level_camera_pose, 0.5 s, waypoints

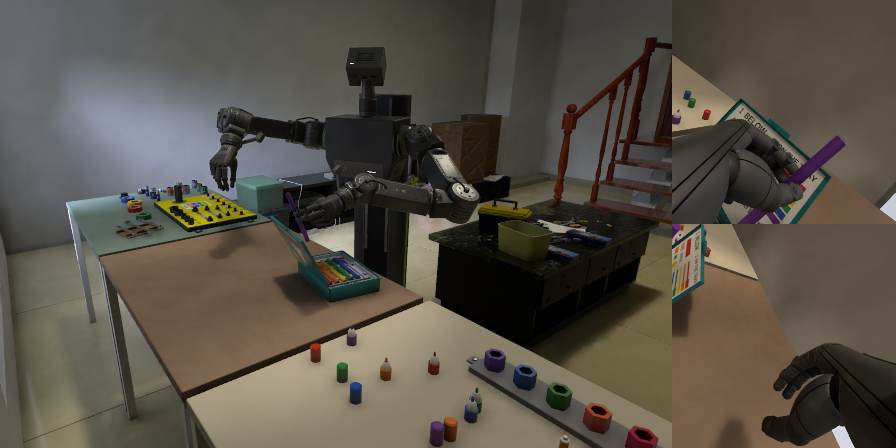R -314 301 1280, 0 100 1, -31 1 -95, 26, tips 12 20 105, 20 58 105, 5 58 105, -8 34 56, -18 33 50. L -96 344 1127, -93 36 1, 3 5 100, 7, tips 13 -28 105, 20 -48 106, 5 -47 105, -9 -36 47, -18 -35 43. Base. Camera 517, 0 31 95, 100 0 0
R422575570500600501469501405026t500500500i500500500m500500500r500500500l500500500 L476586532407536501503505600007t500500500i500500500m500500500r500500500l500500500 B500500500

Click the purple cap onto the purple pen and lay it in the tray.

R421575571500600500469500405026i500501500m500501500r500499500l500500499 L476586533407536501503505600000t502484495i498508497m499508497r500501500 B518529487
